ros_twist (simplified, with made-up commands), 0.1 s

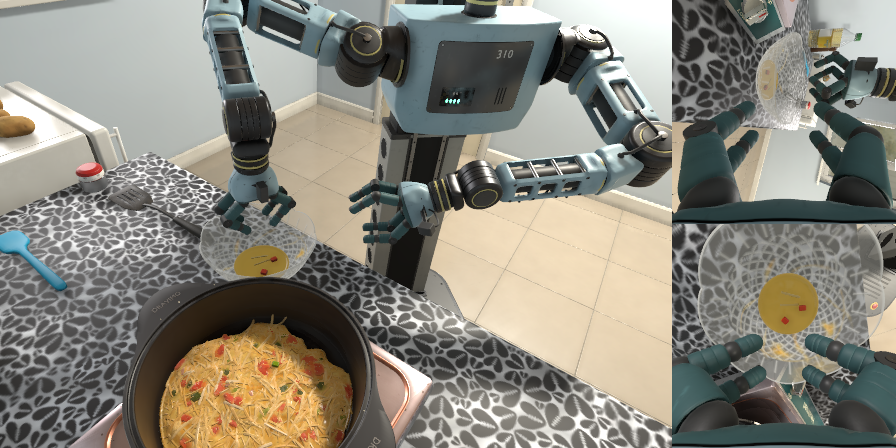R 266 -459 130, 0 0 -100, -37 93 0, 36, tips 19 -26 111, 19 26 111, -19 26 110, -19 -26 110. L 284 -256 149, -16 -90 -40, -7 -40 92, 60, tips 19 39 131, 19 -37 131, -19 -37 131, -19 38 131. Camera 881 -424 635, -76 15 -63, 15 99 4

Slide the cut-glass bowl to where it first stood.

right_twist: {linear: {x: -0.029, y: -0.008, z: -0.203}, angular: {x: 0.02, y: 0.02, z: -0.23}}
right_gripper: {position: 0.036}
right_thumb: {thumb_x: 0.000, thumb_y: 0.000, thumb_z: 0.000}
right_index: {index_x: 0.000, index_y: 0.000, index_z: 0.000}
right_middle: {middle_x: 0.000, middle_y: 0.000, middle_z: 0.000}
right_ring: {ring_x: 0.000, ring_y: 0.000, ring_z: 0.000}
left_twist: {linear: {x: 0.000, y: 0.000, z: 0.000}, angular: {x: 0.00, y: 0.00, z: 0.00}}
left_gripper: {position: 0.060}
left_thumb: {thumb_x: 0.000, thumb_y: 0.000, thumb_z: 0.000}
left_index: {index_x: 0.000, index_y: 0.000, index_z: 0.000}
left_middle: {middle_x: 0.000, middle_y: 0.000, middle_z: 0.000}
left_ring: {ring_x: 0.000, ring_y: 0.000, ring_z: 0.000}
